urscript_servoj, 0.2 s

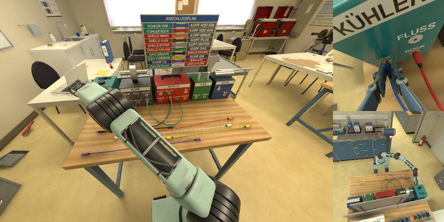R joints -48 56 -12 51 -12 43 54, 671 485 58, 57 12 -81, -1 -99 -15, 14. Torso joints 253. Base. Head -9 41. Camera 2 122 547, 74 -11 -66, -15 -99 0
servoj([-0.8444, 0.9748, -0.2089, 0.8968, -0.2171, 0.7575, 0.9446])
rq_move(230)
set_torso([0.253])
set_base([0.000, 0.000, 0.0000])
set_head([-0.1509, 0.7200])

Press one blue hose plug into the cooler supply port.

servoj([-0.8211, 1.0139, -0.2002, 0.8235, -0.2112, 0.7794, 0.9246])
rq_move(255)
set_base([0.000, 0.000, 0.0002])
set_head([-0.1484, 0.7201])
